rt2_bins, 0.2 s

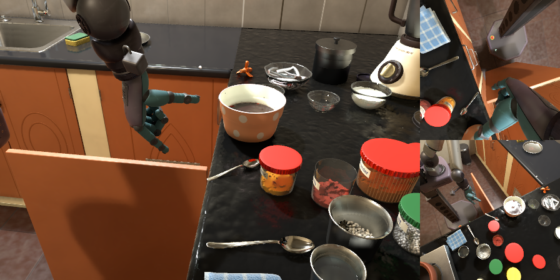R 228 -379 159, 46 -68 -57, -31 48 -82, 71, tips 15 -11 123, 15 105 124, 7 43 75, -10 40 66, -21 39 59. Camera -329 -511 494, 83 10 -54, 13 -99 1

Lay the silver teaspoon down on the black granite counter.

0 124 135 141 128 128 128 66 128 128 128 128 128 128 128 128 128 128 128 128 128 128 128
